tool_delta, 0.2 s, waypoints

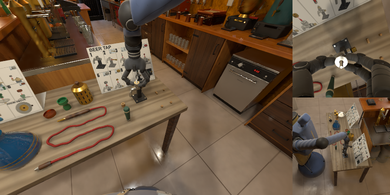R -57 421 529, 1 100 0, 100 0 -3, 23, tips 0 -26 158, 15 22 160, -15 18 160. Head 2 45. Camera 538, 0 71 71, 100 0 0

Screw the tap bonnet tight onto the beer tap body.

R501500500500500553485t500508497i500495498m500495498
